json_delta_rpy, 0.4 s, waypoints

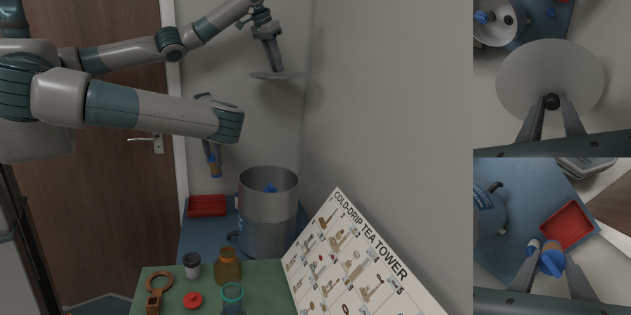R 605 55 188, 17 8 -98, -35 94 1, 47. L 843 -22 559, 40 -2 -92, 5 100 0, 29. Base. Camera 196 -942 659, 42 82 -39, 89 -46 0

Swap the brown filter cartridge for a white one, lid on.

{"right": {"position": {"x": -27.1, "y": 49.1, "z": -126.5}, "rotation": {"roll": -4.0, "pitch": 9.2, "yaw": -3.2}, "grip": 0.29}, "left": {"position": {"x": -0.4, "y": 0.2, "z": 0.8}, "rotation": {"roll": 0.0, "pitch": -0.1, "yaw": 0.0}, "grip": 0.01}, "base": {"forward": -0.1, "left": 0.0, "turn_left": 0.0}}
